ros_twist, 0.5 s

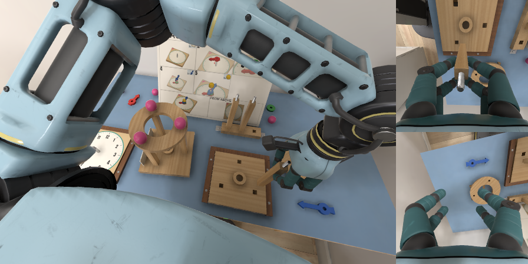R 353 -358 243, 0 0 -100, 0 100 0, 55, tips 19 -36 131, 19 36 131, -19 36 131, -19 -36 131. L 290 -126 167, -2 -1 -100, 98 18 -2, 11, tips 19 14 130, 19 -14 131, -19 -5 127, -19 5 127. Head 21 58. Camera 116 23 518, 49 19 -85, 36 -93 0

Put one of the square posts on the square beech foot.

right_twist: {linear: {x: 0.000, y: 0.000, z: 0.000}, angular: {x: 0.00, y: 0.00, z: 0.00}}
right_gripper: {position: 0.055}
right_thumb: {thumb_x: 0.000, thumb_y: 0.000, thumb_z: 0.000}
right_index: {index_x: 0.000, index_y: 0.000, index_z: 0.000}
right_middle: {middle_x: 0.000, middle_y: 0.000, middle_z: 0.000}
right_ring: {ring_x: 0.000, ring_y: 0.000, ring_z: 0.000}
left_twist: {linear: {x: -0.012, y: -0.001, z: -0.002}, angular: {x: 0.00, y: 0.01, z: 0.00}}
left_gripper: {position: 0.000}
left_thumb: {thumb_x: 0.000, thumb_y: 0.000, thumb_z: 0.000}
left_index: {index_x: 0.000, index_y: 0.000, index_z: 0.000}
left_middle: {middle_x: 0.000, middle_y: 0.000, middle_z: 0.000}
left_ring: {ring_x: 0.000, ring_y: 0.000, ring_z: 0.000}
head: {pan: 0.00, tilt: 0.00}
